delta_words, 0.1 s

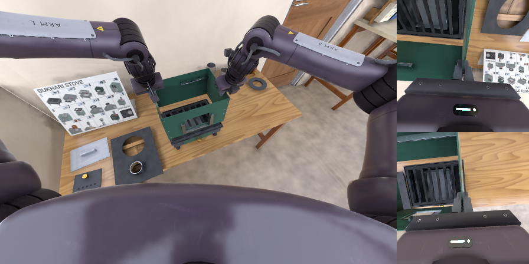R 110 434 456, -14 93 35, 93 0 37, 3. L -205 435 445, -14 93 35, -93 0 -37, 3. Base. Camera 755, 0 87 50, 100 0 0

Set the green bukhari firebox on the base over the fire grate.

R right 1 down 7 away 1 ccw 1 close 3 L right 1 down 9 near 1 tipnear 1 ccw 1 close 3 B500500500
